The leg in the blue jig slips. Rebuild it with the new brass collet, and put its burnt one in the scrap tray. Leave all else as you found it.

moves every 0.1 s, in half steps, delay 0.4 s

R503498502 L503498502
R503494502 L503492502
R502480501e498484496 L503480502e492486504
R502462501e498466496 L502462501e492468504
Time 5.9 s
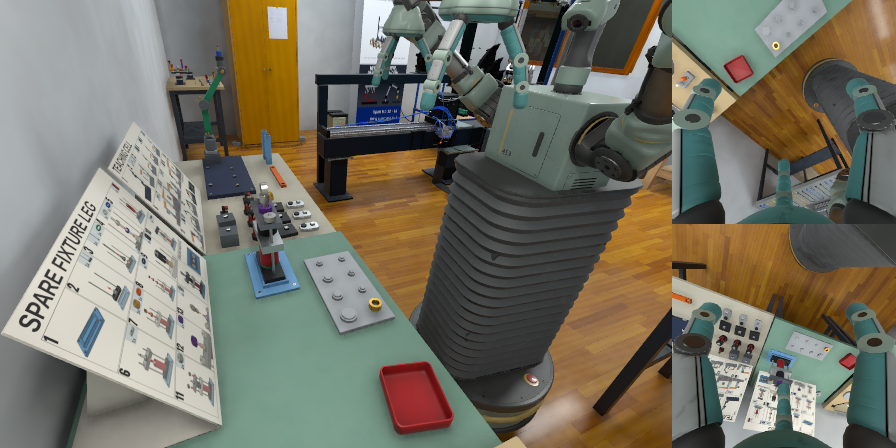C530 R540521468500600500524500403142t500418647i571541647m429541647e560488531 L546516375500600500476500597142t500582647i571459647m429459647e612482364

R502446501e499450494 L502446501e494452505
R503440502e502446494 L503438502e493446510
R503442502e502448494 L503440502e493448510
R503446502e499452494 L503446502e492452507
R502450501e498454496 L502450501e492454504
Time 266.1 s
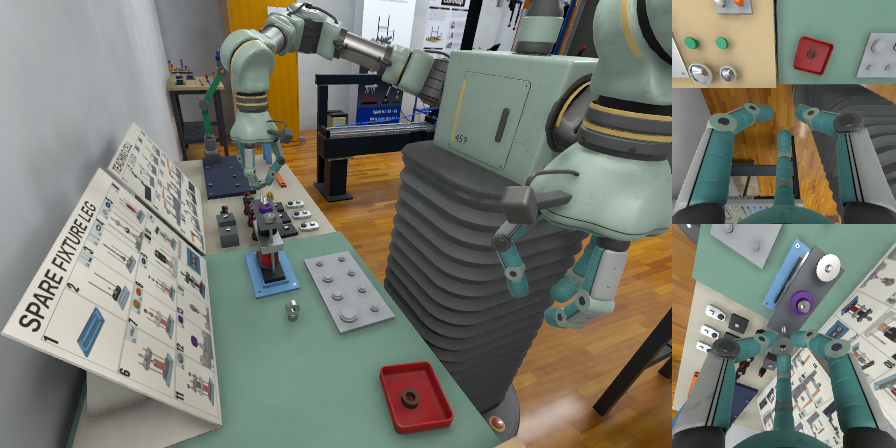C530 R462570414500600500408500460018t500482646i514508646m485508645e483498481 L555552310500600500421500561030t500523646i520489646m480489646e619504282

R500510503
R500512503
R503512503
R503512503
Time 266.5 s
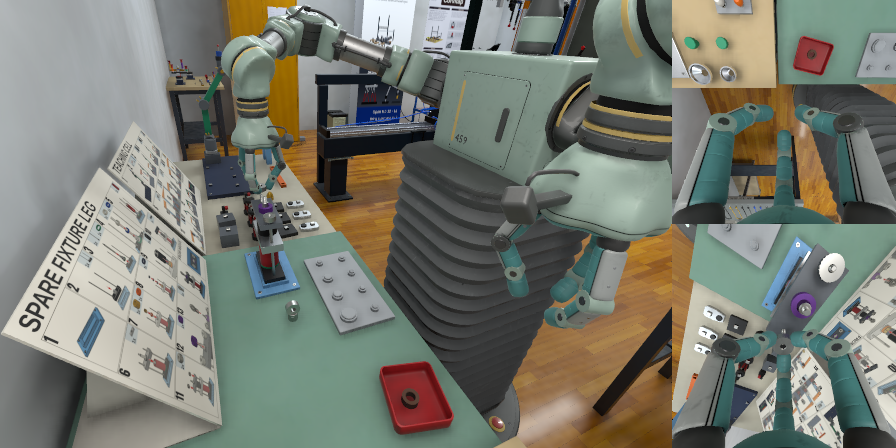C530 R462573414500600500408500460018t500482646i514508646m485508645e482499480 L555552310500600500421500562030t500523646i520489646m480489646e619504282

R503510503
R501510501
R501510501
R501512501t500512494i490490494m508494496
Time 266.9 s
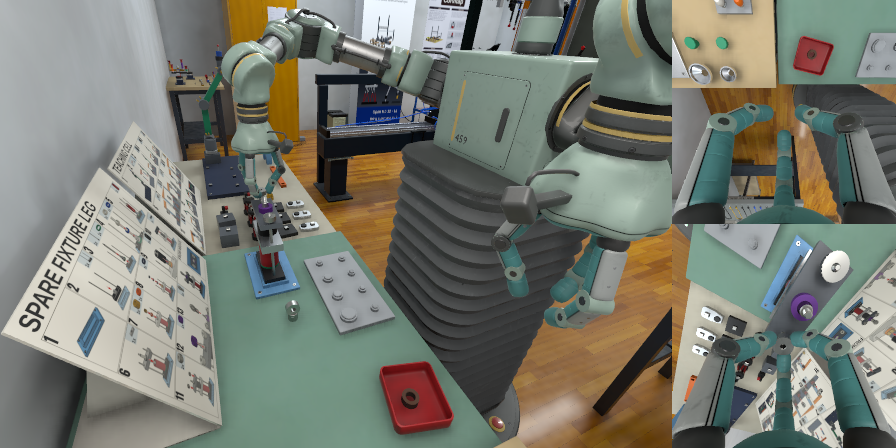C530 R462576414500600500408500460018t500482646i514508646m485508645e482501480 L555552310500600500421500561030t500523646i520489646m480489646e619504282

R501510504
Rt500513494i490489494m509493496
R500496503t500514493i488488492m511492494
hold
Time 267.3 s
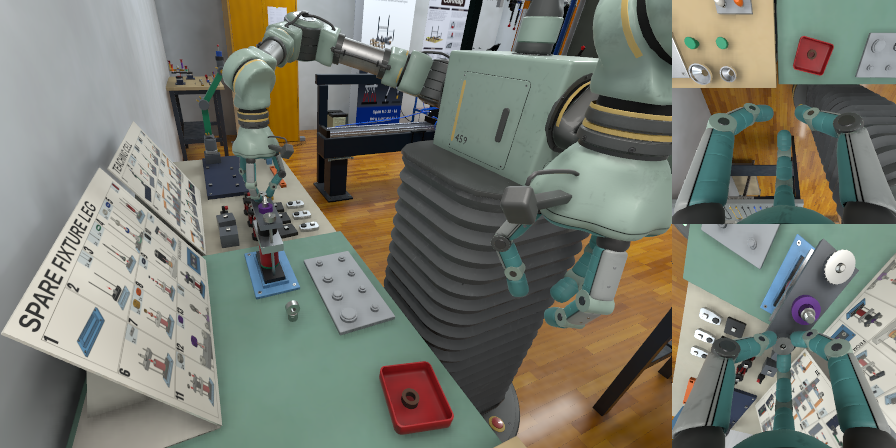C530 R462578414500600500408500460018t500482646i514508646m485508645e481502480 L555552310500600500421500561030t500523646i520489646m480489646e619504282

R501498501
Rt500513494
hold
hold
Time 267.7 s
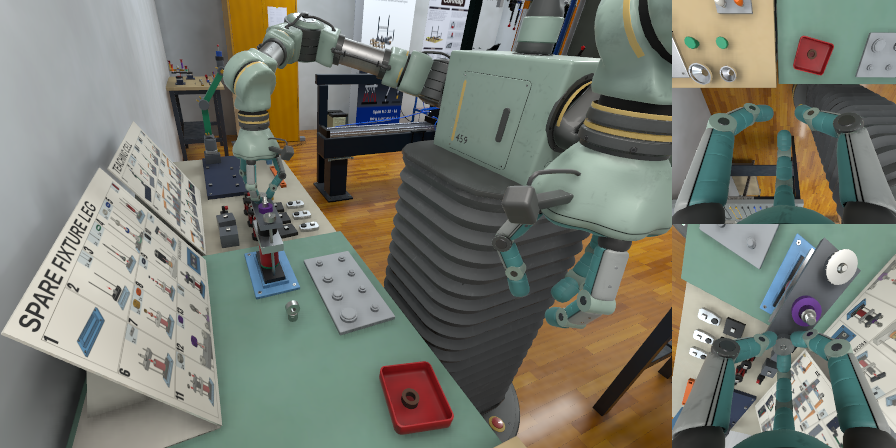C530 R462578414500600500408500460018t500483646i515508646m485509646e481502480 L556552310500600500421500561030t500523646i520489646m480489646e619504282

R501498504499510501500t500512495i491490494m507493496
R501498504497520500500
R501498504494532497500t500512494
R501498504493540496500i490490494
R501498504492552494500
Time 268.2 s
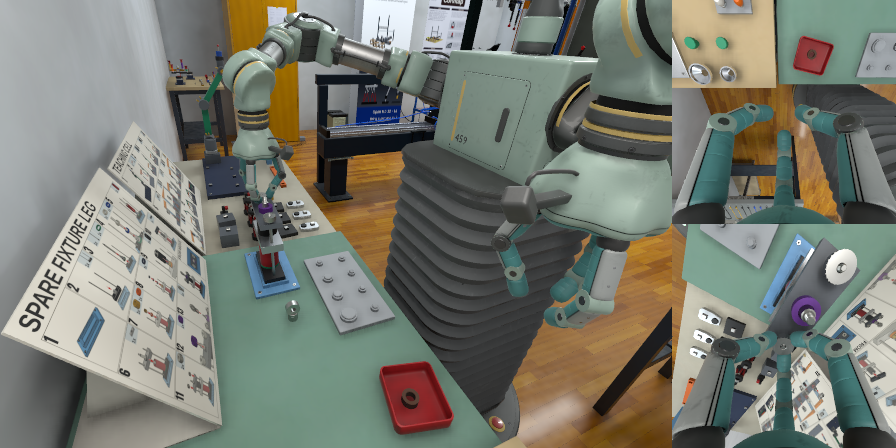C530 R462578414500600500408500460018t500482646i514508646m485509645e481502480 L555552310500600500421500562030t500523646i520489646m480489646e619504282

R501498504492566494500
R501498504496590493500
R500498503499610493500
R500498503502624490500
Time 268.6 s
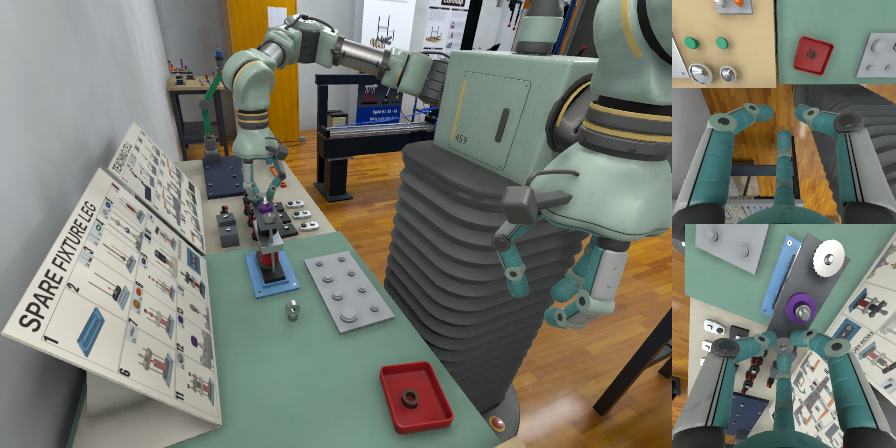C530 R462578414502600497402501480019t500482646i515508647m485509646e481504483 L555552310500600500421500561030t500523646i520489646m480489646e619504282

R501498501502628490500t500513494i488491493m508492495
R501498501503628492500t500515493i487490492m509491494
R501498501503628492500t501516492i485489491m511490493
R500498503503628492500i485488491m512490493
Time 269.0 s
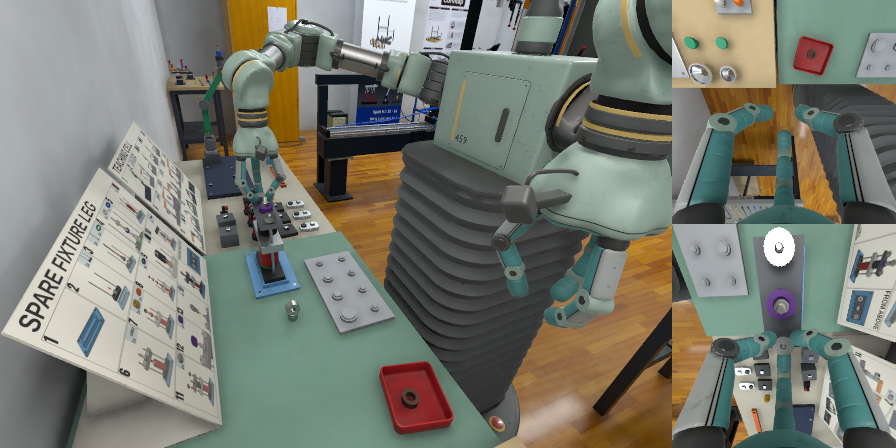C530 R462578415503600493407505536019t500482646i515507647m485508645e481506485 L555552310500600500421500561030t500523646i520489646m480489646e619504282

R501498501502630490500
R503498503504630490500
R503498503504630490500
R503498503504628490500
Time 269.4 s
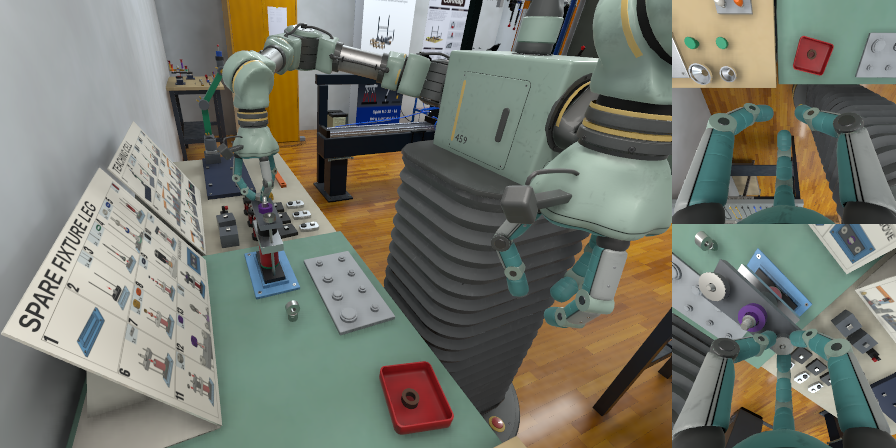C530 R462578415503600493462508592018t500482646i515507646m485508645e481509486 L555552310500600500421500561030t500523646i520489646m480489646e619504282

R500498503503628492500
R501498504502628490500
R500498503503630492500
R501498504503630489500
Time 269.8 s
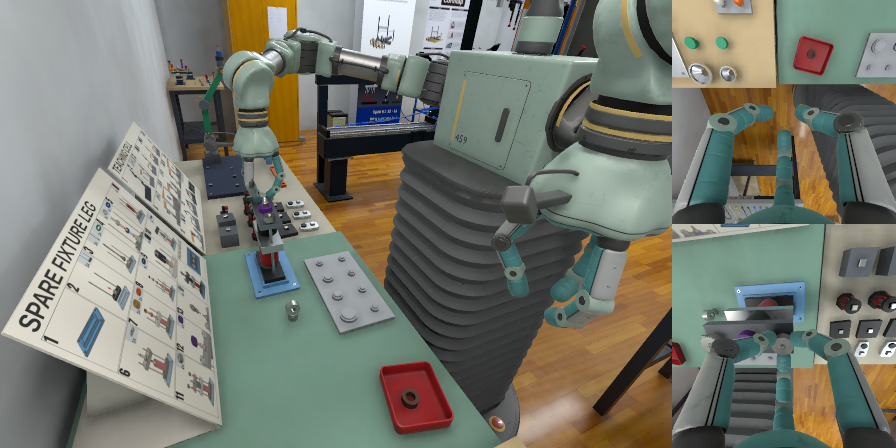C530 R462578415503600493540505591018t500482646i514507646m485508645e480511486 L555552310500600500421500561030t500523646i520489646m480489646e619504282

R500498503504630490500
R500498503503630492500
R500498503503628492500m513489492
R503498503502628490500
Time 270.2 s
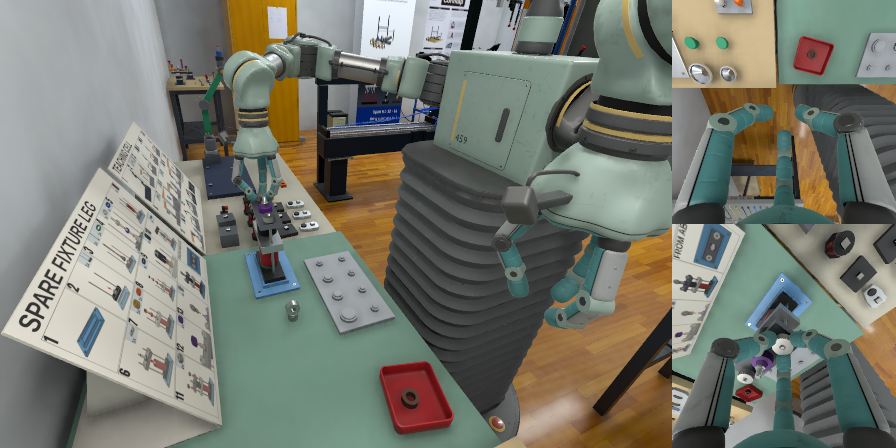C530 R462578415503600493594500534018t500482646i514508646m485508646e480514487 L555552310500600500421500561030t500523646i520489646m480489646e619504282

R503498503503628489500t501514494i488488493m511490493
R500498503504630490500t501515493i486487491m513488491
R500500503504630490500
R501500501503630492500
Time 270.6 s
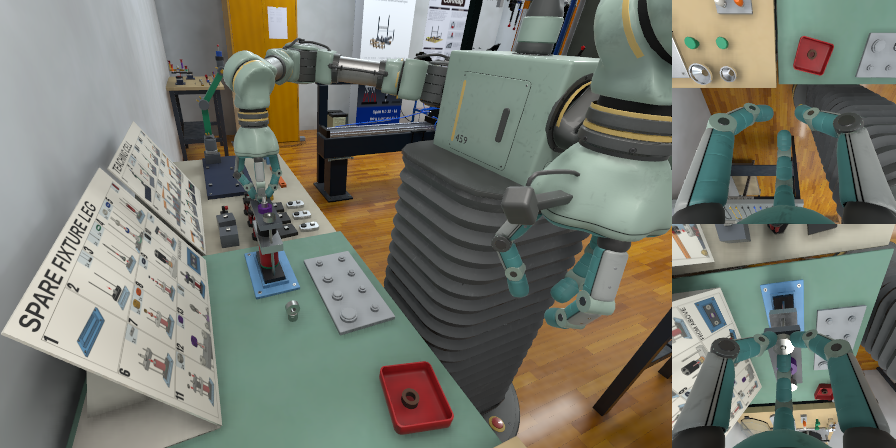C530 R462578414502600493590495456018t500483646i514508646m485509646e480518487 L555552310500600500421500561030t500523646i520489646m480489646e619504282

R501498504503622492500
R501498504502584493500
hold
hold
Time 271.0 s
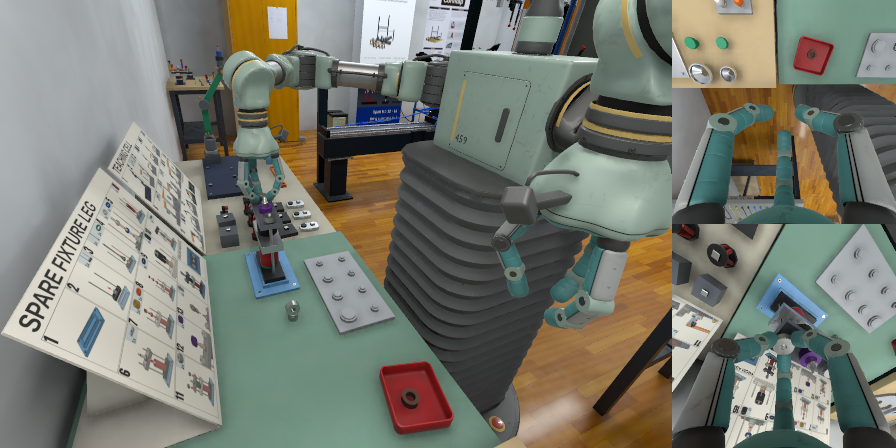C530 R462578414503600493530493405018t500483646i514508647m485509646e479522487 L555552310500600500421500562030t500523646i520489646m480489646e619504282

hold
Rt501513494i486488492m510490494
Rt500511495i489490493m509492495
R501496504499486501500t500504499i496496498m503497499
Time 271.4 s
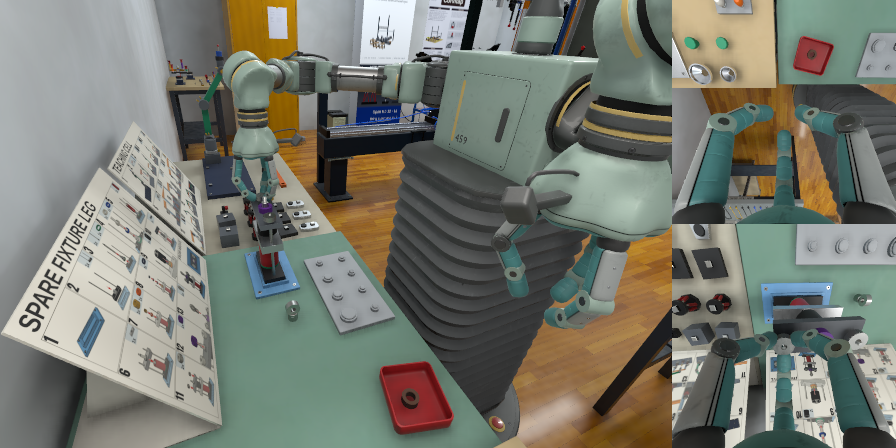C530 R462578414503600493483494402018t500483646i515508647m485509646e479524486 L555552310500600500421500562030t500523646i520489646m480489646e619504282

R501494504499464504500t500499500i501500500m499500500
R501488504497426506500t500498500i502501500m498501500
R501482504497394508500t500497499i502500499m498501499
R500480503496372510500
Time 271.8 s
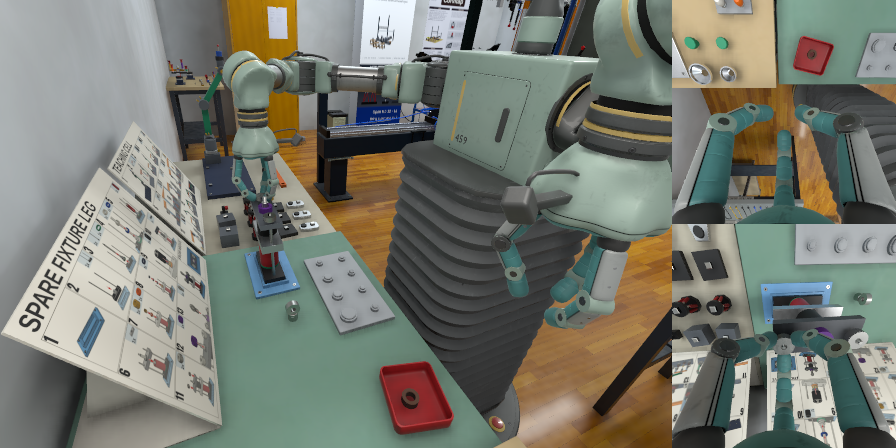C530 R462578414503600493485493401019t500483646i515509647m485509646e479524487 L555552310500600500421500561030t500523646i520489646m480489646e619504282

R501482501496364510500t500499500
R501488501496362510500i502501500m500500501
R503494503496362510500t500499501m499500501
R501496501496364510500
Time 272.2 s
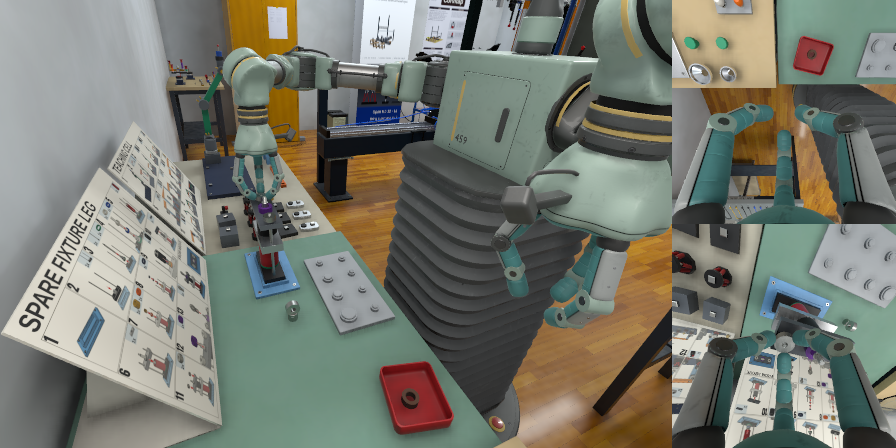C530 R462576415503600493541492409024t500480645i517510647m483510645e480519487 L555552310500600500421500562030t500523646i520489646m480489646e619504282

R503498503496364510500
R501496501497364511500m499501500
R503498503497362511500
R501496501496362510500
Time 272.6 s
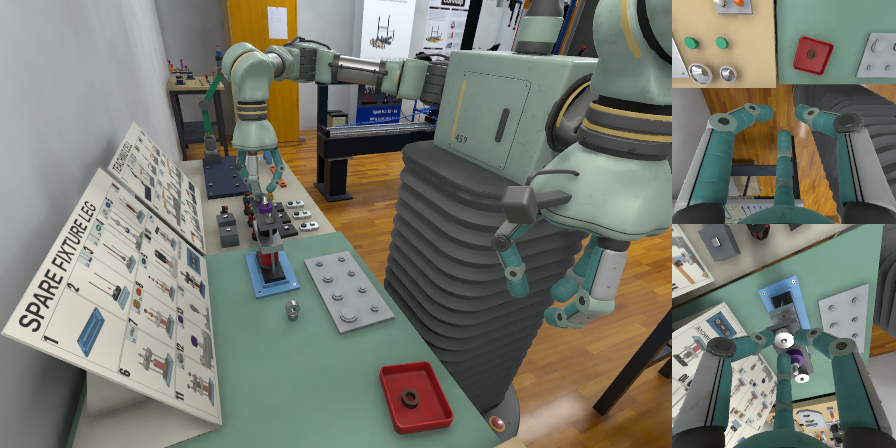C530 R462575415503600492596495472026t500479646i519511647m482510646e480515487 L555552310500600500421500561030t500523646i520489646m480489646e619504282

R501498501496362510500
R500498503496364510500
R503498503494364511500
R503498503496364510500
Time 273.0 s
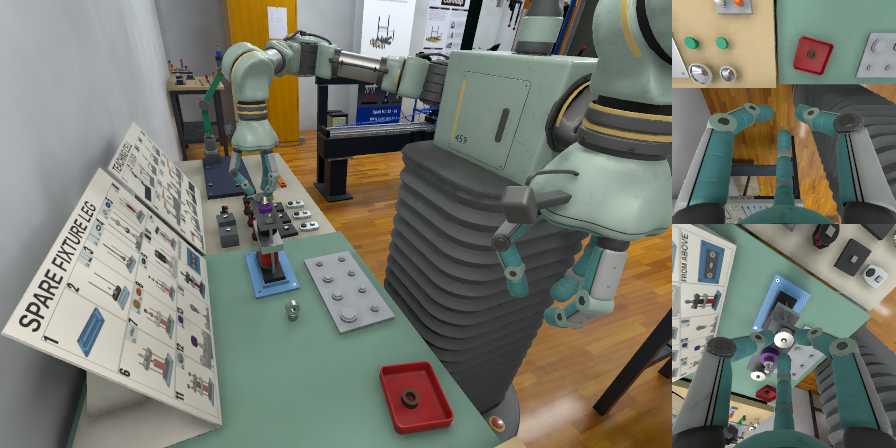C530 R462575415503600493584501555027t500479646i519511647m481511646e480511486 L555552310500600500421500561030t500523646i520489646m480489646e619504282

R503496503496362510500
R500498503496362510500
R500498503496362510500
R500498503496364510500
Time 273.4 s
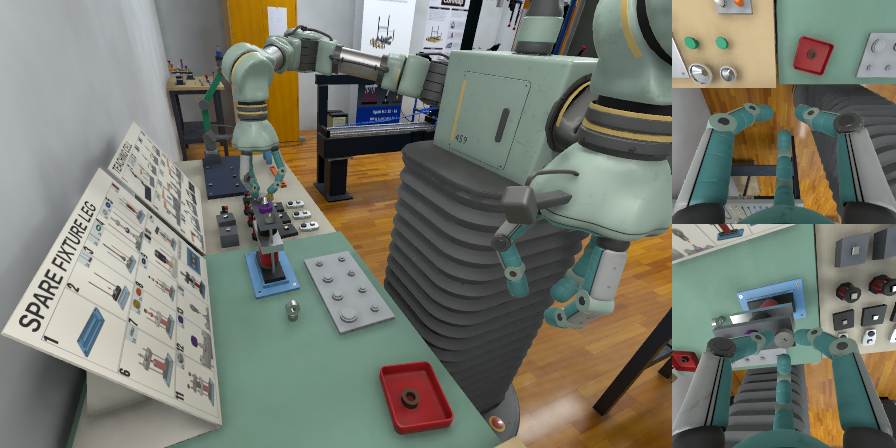C530 R462575415503600493514507599028t500479646i519511647m481511646e481508486 L555552310500600500421500561030t500523646i520489646m480489646e619504282

R503498503496364510500
R503504503496364510500
R501508501496362510500
R501514501496362510500
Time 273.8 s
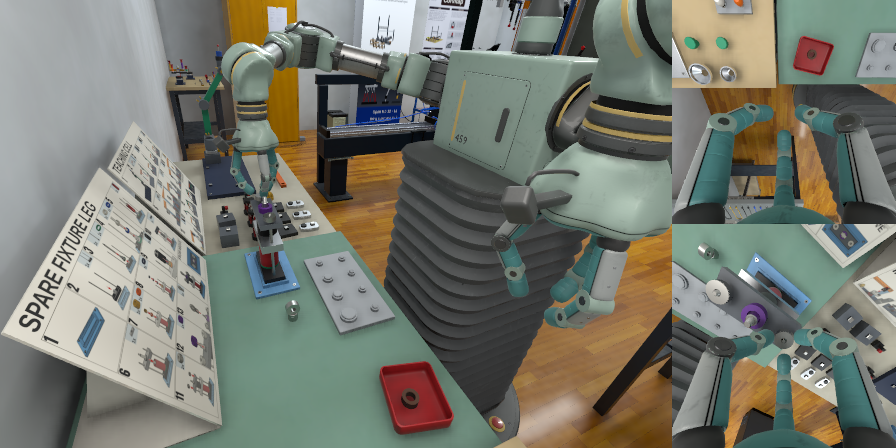C530 R462575415503600493434507575028t500479646i519511647m481511646e481506486 L555552310500600500421500561030t500523646i520489646m480489646e619504282

R501514501496370510500
R503510503497410508500
R503504503499456504500
hold
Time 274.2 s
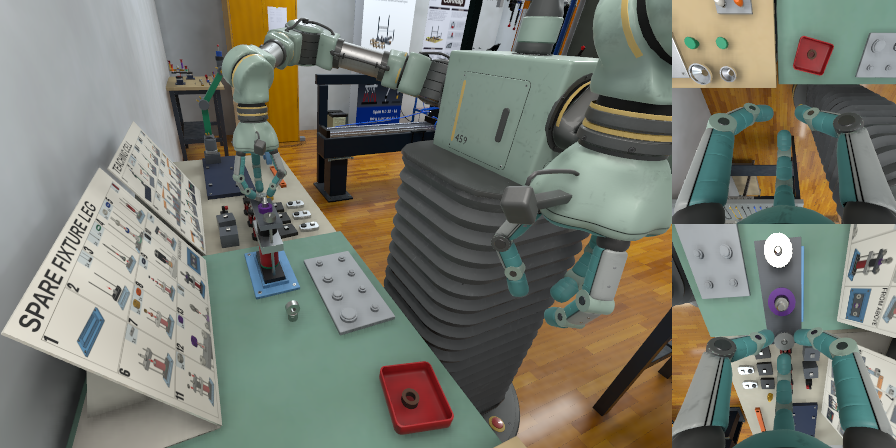C530 R462576415503600493400503499028t500479646i519511647m481511646e481505485 L555552310500600500421500561030t500523646i520489646m480489646e619504282

hold
hold
Rt500505500i495497500m504498500
hold
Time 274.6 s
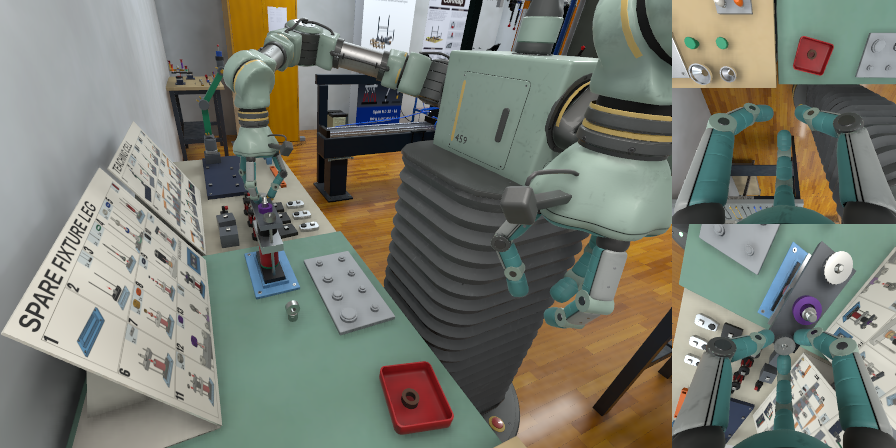C530 R462578415503600493408500460028t500479646i519511647m481511646e481505485 L555552310500600500421500561030t500523646i520489646m480489646e619504282

Rt500505500m504498500
Rt500501500i498499499m501499500
Rt500506497i491495495m507496496
Rt500511494i485491491m513492492
Rt500514493i482489489m517490490
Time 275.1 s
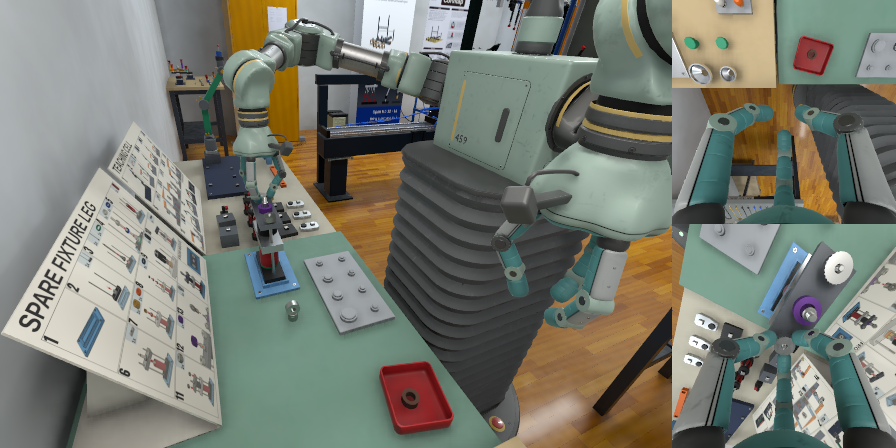C530 R462578415503600493408500460021t500482647i516510647m484510647e481505485 L555552310500600500421500561030t500523646i520489646m480489646e619504282

Rt500511494i485491491m513493493
R500496503499524499500t500509496i487492493m510495495
R500496503501566496500
R500496503503606492500
R500496503504624490500
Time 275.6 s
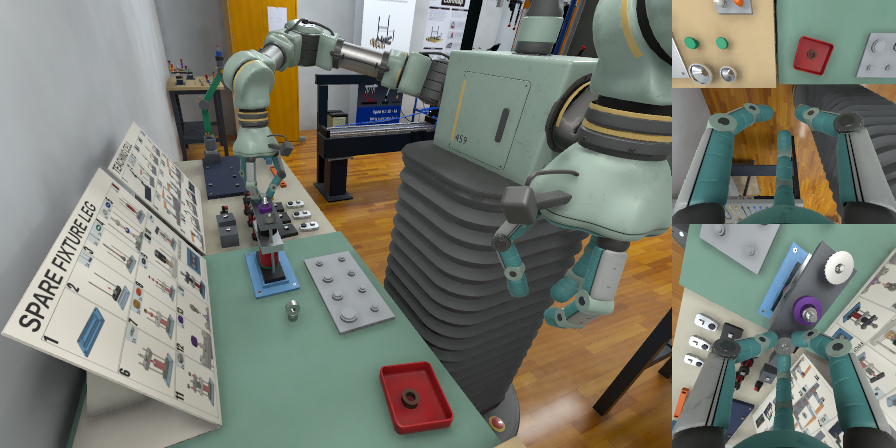C530 R462578415503600493408500460018t500483646i515509646m485508645e481505485 L555552310500600500421500561030t500523646i520489646m480489646e619504282

R500496503503630492500t500510495i486493493
R500496503503630492500t500512494i484492492m512494494
R503496503503630492500t500513494i483491491m514493493e499506499
R503496503504630490500t500514493i482490490m514492492
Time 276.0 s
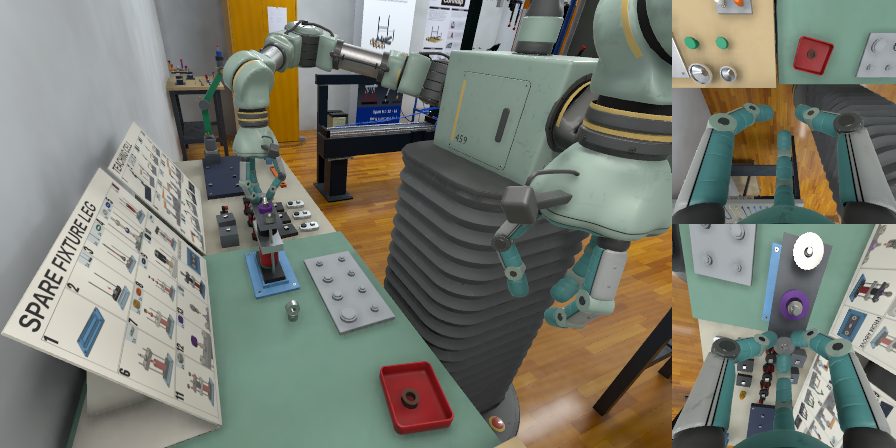C530 R462578415503600493401504513019t500482646i516508646m485508645e481506485 L555552310500600500421500561030t500523646i520489646m480489646e619504282

R501496504504630490500
R500496503502630490500
R500496503502630490500
R501496504503630492500
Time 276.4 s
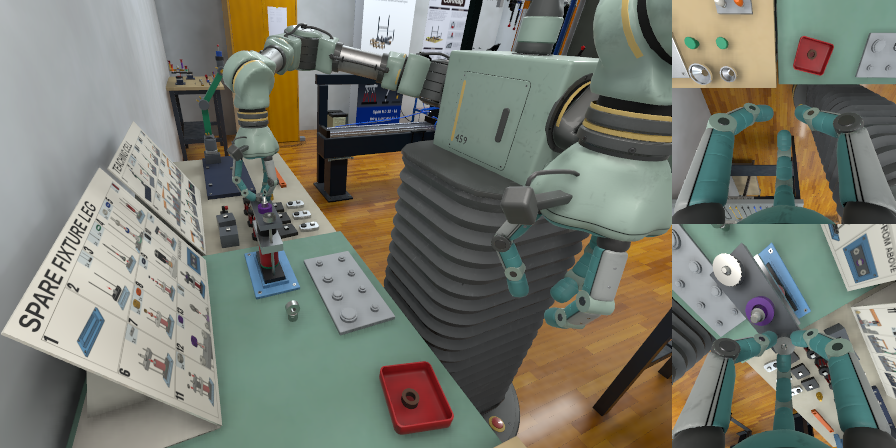C530 R462578414503600493441507580018t500483646i515508646m485508645e481508486 L555552310500600500421500561030t500523646i520489646m480489646e619504282

R501496504504632490500
R501496504504632490500i484490491m516494492
R501498504503630489500
R501498504502630490500
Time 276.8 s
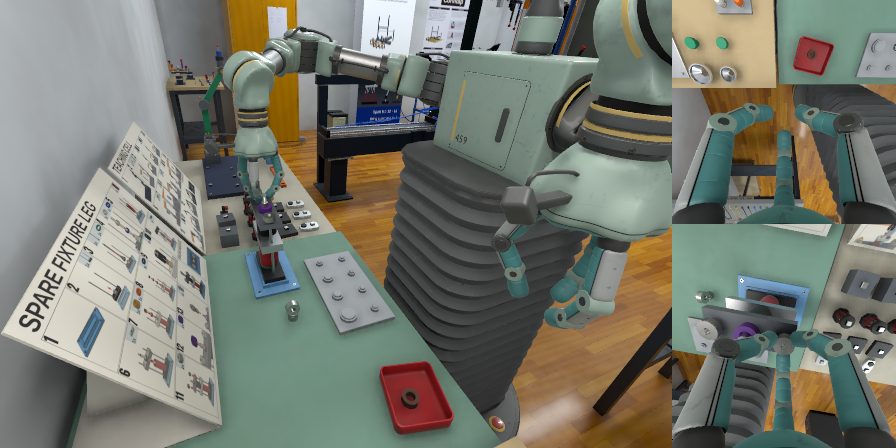C530 R462578414503600492518507598018t500483646i514508646m485507646e480510486 L555552310500600500421500561030t500523646i520489646m480489646e619504282

R501498504502630490500
R503496503504630490500
R503496503504630490500
R503498503504630490500m517492490
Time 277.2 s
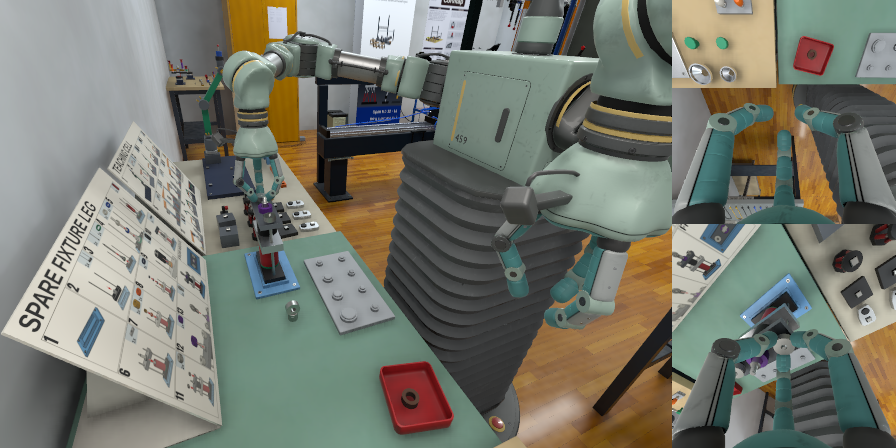C530 R462578414503600493584502554018t500483646i514508646m484509646e480513487 L555552310500600500421500561030t500523646i520489646m480489646e619504282

R503498503502630490500
R503498503502630490500
R503498503502630490500
R501496501503630489500
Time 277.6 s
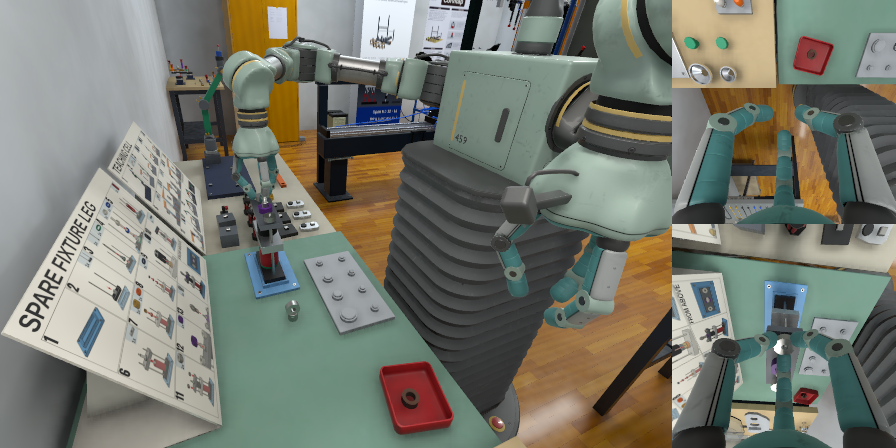C530 R462578415503600493597496476018t500483646i515508646m485509646e480516487 L555552310500600500421500562030t500523646i520489646m480489646e619504282

R501498501504630490500
R501498501504630490500
R501498501502606493500
R501496501501562496500
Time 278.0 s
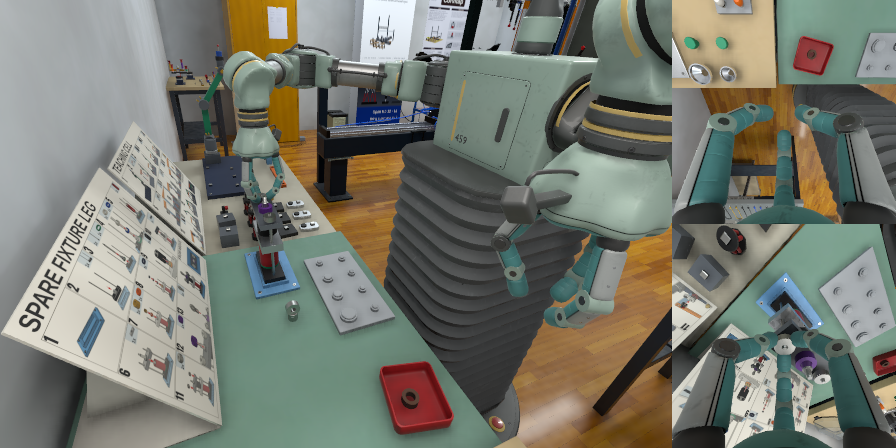C530 R462578415503600492549492413018t500484646i515509646m485509646e480521487 L555552310500600500421500562030t500523646i520489646m480489646e619504282

hold
R501496501500504500500t500508497i488493494m510495495
hold
Ri487492493
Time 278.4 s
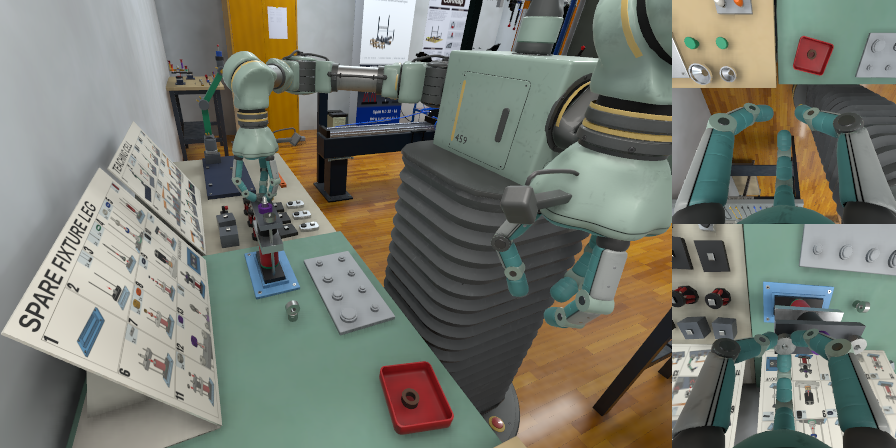C530 R462578415503600493485493401018t500484646i515509647m485509646e479524487 L555552310500600500421500561030t500523646i520489646m480489646e619504282

R501496501499492501500t500505498i493496497m505497498
R501494501497478503500t500500499i499500500m501500500
R501490501497446506500t500499500i501501500m499501500
R501486501496408507500t500498500i502501500m498502500
R503482503497380508500t500498500i502500499m499502499
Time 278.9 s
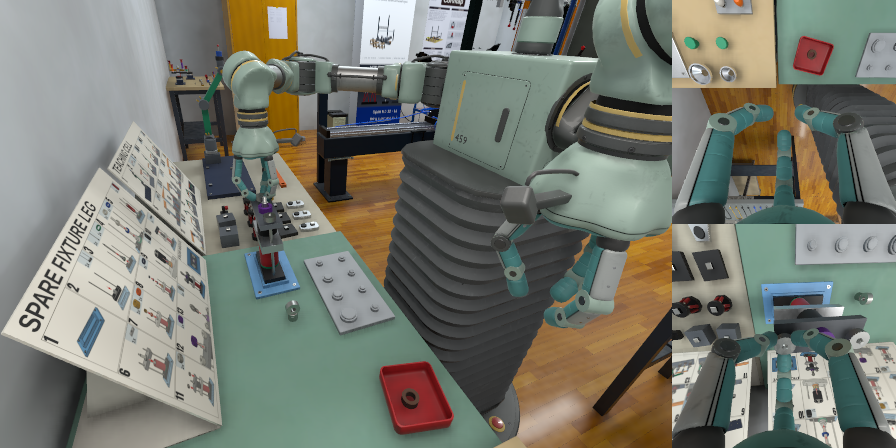C530 R462578415503600493484493401019t500483646i516509647m485509646e479524487 L555552310500600500421500561030t500523646i520489646m480489646e619504282

R503482503496368510500m499501499
R503484503497364511500i502501500
R501490501496362510500t500499500i501501500m499500501
R501496501497362511500m499500501
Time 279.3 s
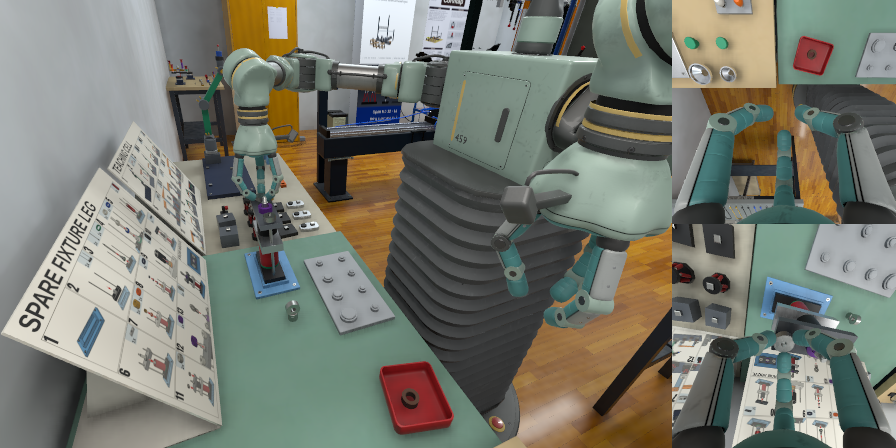C530 R462576414503600492532492406024t500480646i518510647m483510646e480521487 L555552310500600500421500561030t500523646i520489646m480489646e619504282

R501498501496364510500m499500501
R503498503497364511500t500499500
R503496503496364510500
R501498504494362511500
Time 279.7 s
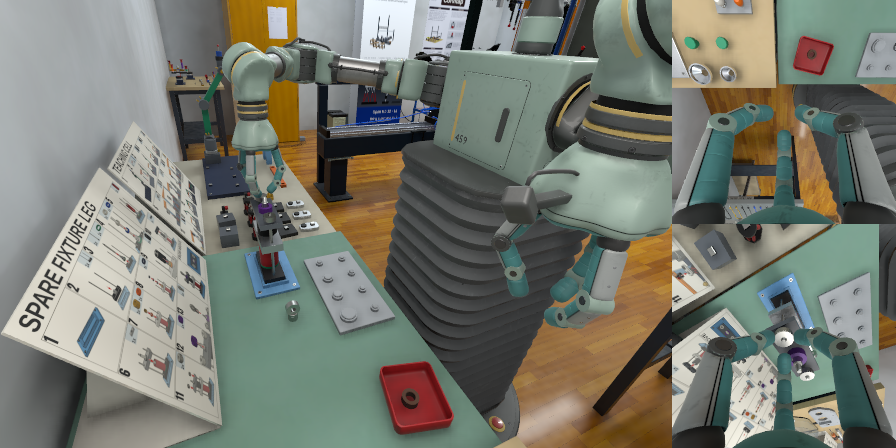C530 R462575414503600492592494462026t500479646i519511647m482511646e480515487 L555552310500600500421500561030t500523646i520489646m480489646e619504282

R500498503496362510500
R500498503497362511500
R501496501497364511500
R503498503494364511500
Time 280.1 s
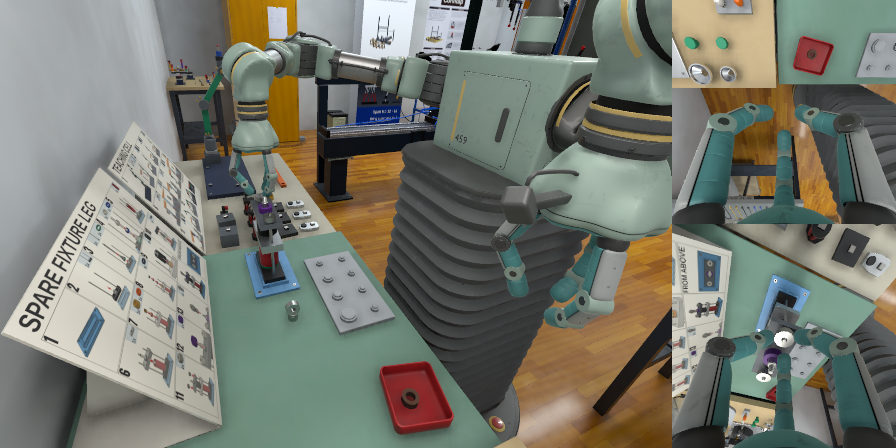C530 R462575414503600492589501545027t500478646i519511647m481511647e480512487 L555552310500600500421500561030t500523646i520489646m480489646e619504282

R503498503496364510500
R501498504496362510500
R501496501496362510500
R501496501496362510500
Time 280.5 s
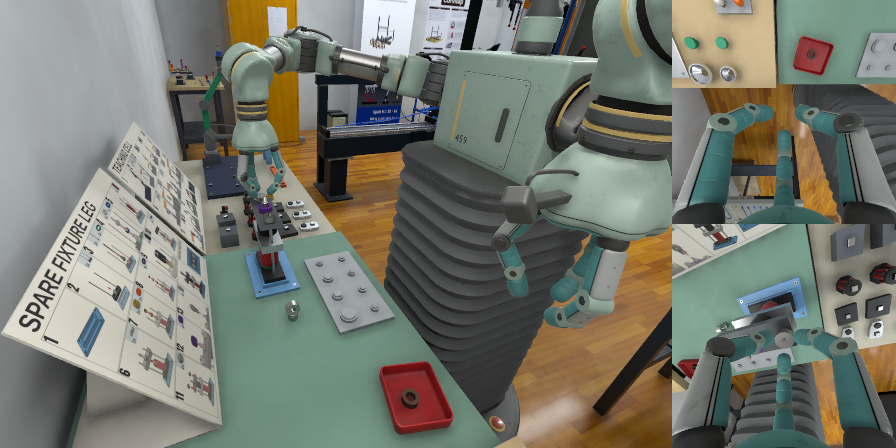C530 R462575414503600493524507597027t500478646i519511647m481511647e481509486 L555552310500600500421500561030t500523646i520489646m480489646e619504282

R501498501494364511500
R503502503494364511500
R501506504497364511500
R501510501497362511500
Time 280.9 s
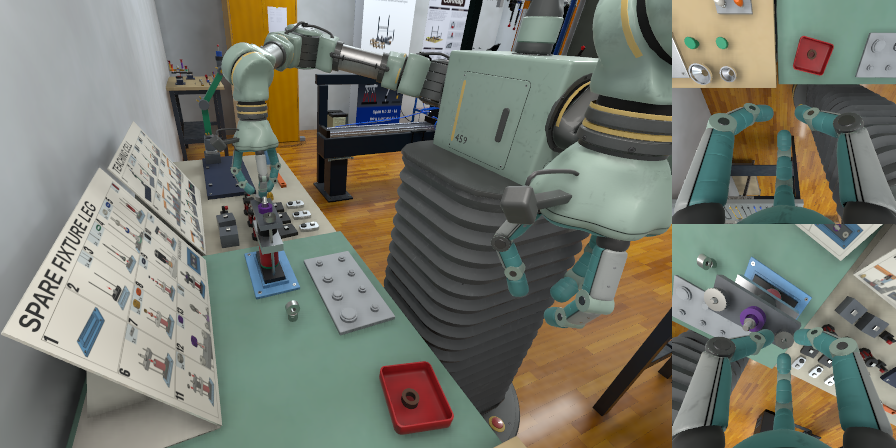C530 R462575414503600492442508581027t500478646i519511647m481511647e481506486 L555552310500600500421500561030t500523646i520489646m480489646e619504282

R501516501497362511500
R501514501497388508500
R501508504497434506500
hold
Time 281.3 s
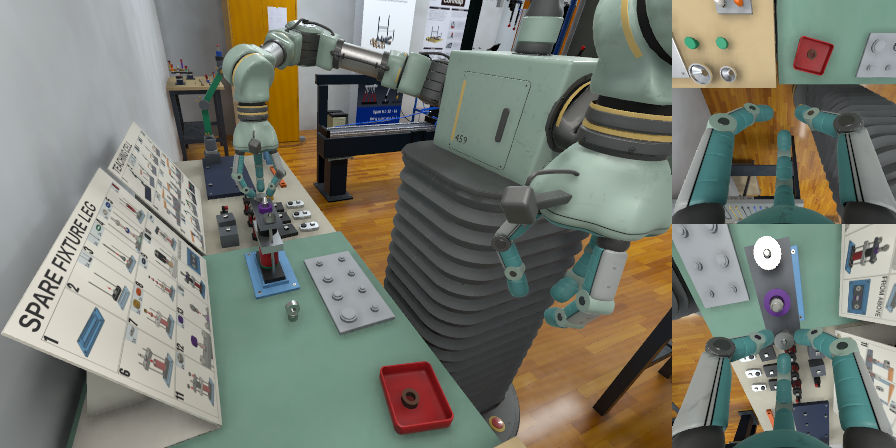C530 R462576415503600493401503510027t500478646i519511647m481511647e481505486 L555552310500600500421500561030t500523646i520489646m480489646e619504282

hold
R501498501
hold
Rt500504500i495498500m504497500
